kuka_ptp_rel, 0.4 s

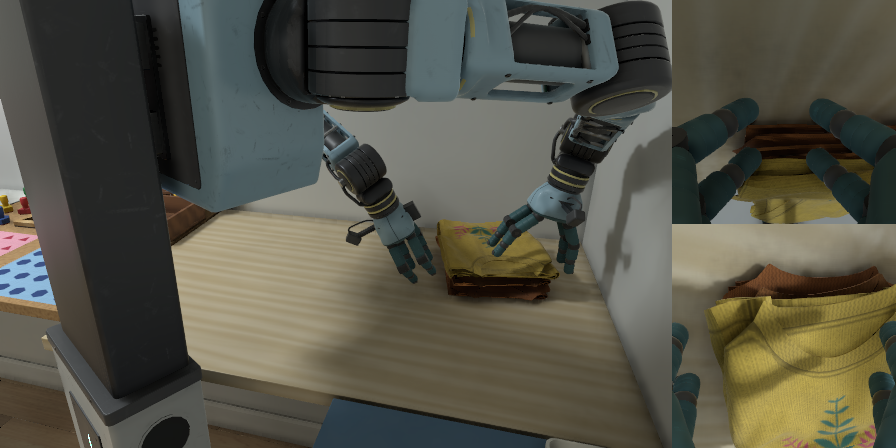R joints 88 31 -119 62 -59 64 66, 547 -203 77, -13 24 -96, -68 69 26, 112, tips 19 -66 131, 19 66 131, -19 66 131, -19 -66 131. L joints 75 18 -114 104 -145 53 153, 419 -54 45, 39 -32 -86, 72 69 8, 30, tips 18 23 131, 19 -23 131, -19 -23 131, -19 23 131. Torso joints 759. Base. Camera -249 -544 465, 63 68 -38, 73 -69 -2

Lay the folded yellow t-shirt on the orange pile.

R: PTP_REL {A1 1.79, A2 1.01, A3 0.03, A4 2.07, A5 -0.20, A6 0.85, A7 1.13}
